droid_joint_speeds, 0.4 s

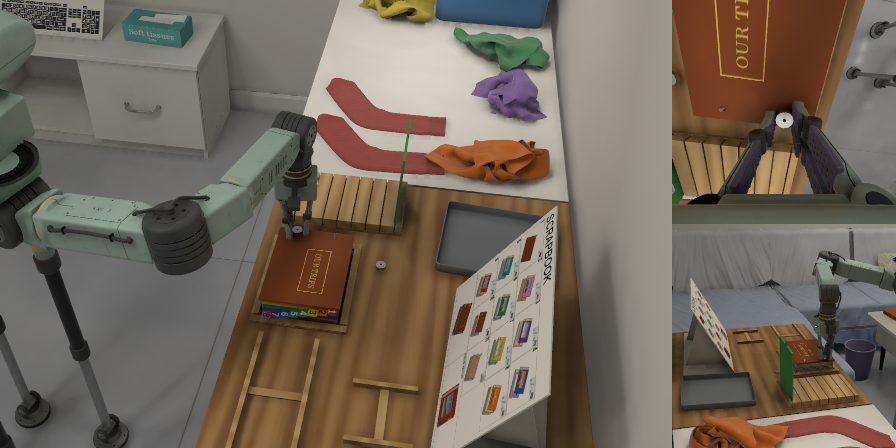R joints 10 103 -93 99 -78 85 159, 624 334 75, 0 0 -100, -94 -34 0, 20. Torso joints 611. Base. Camera 1116 -771 1191, -25 69 -68, 93 36 1

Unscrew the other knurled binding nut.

[-0.01, -0.11, 0.11, -0.01, -0.10, 0.13, -2.04, 0.88, -0.004, 0.000, 0.000, 0.000]
